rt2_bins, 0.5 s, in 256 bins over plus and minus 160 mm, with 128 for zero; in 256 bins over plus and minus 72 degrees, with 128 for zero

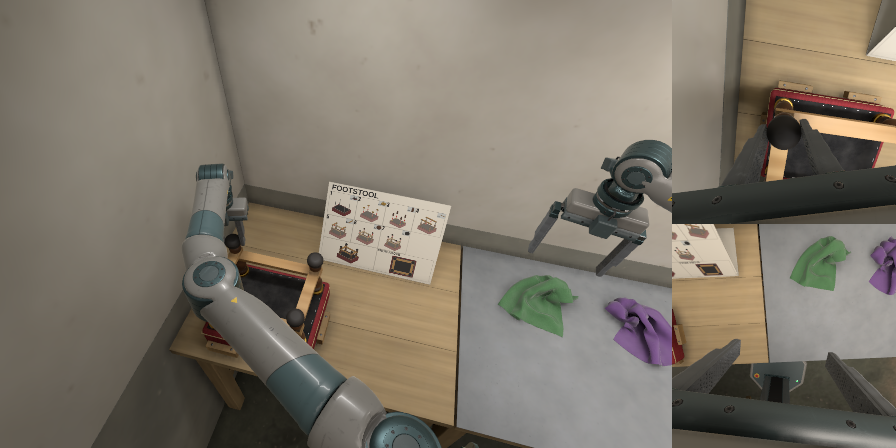R 603 32 516, 0 0 -100, 0 -100 0, 128. L 468 860 257, 0 0 -100, 48 -88 0, 48. Base. Camera -44 301 1176, 59 25 -76, 42 -91 3

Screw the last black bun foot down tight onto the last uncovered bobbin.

0 128 128 128 128 128 128 0 128 128 128 128 128 30 179 128 128 128
